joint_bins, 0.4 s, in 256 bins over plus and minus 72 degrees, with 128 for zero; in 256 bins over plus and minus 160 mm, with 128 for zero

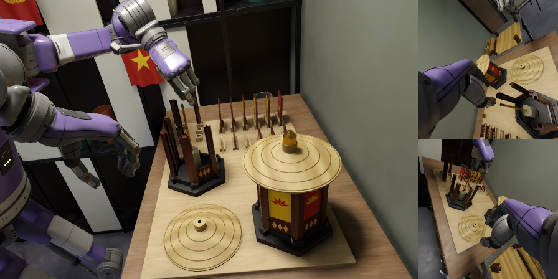R joints 128 80 -88 137 -88 64 -160, 380 -191 285, 1 0 -100, 77 64 1, 34, tips 15 22 124, 21 72 125, 4 71 125, -12 72 122. L joints 100 49 -63 120 72 -70 6, 489 82 275, 25 7 -97, -51 86 -6, 19, tips 15 -23 125, 15 -71 125, 6 -43 74, -10 -40 66. Torso joints 458. Base. Camera 588 -561 564, -8 84 -54, 99 0 -15

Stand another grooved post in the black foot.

128 128 128 128 128 128 128 92 128 128 128 128 128 128 128 128 128 128 128 128 119 156 137 132 154 133 106 50 128 128 128 128 128 128 128 128 128 128 128 128 128 128 128 128
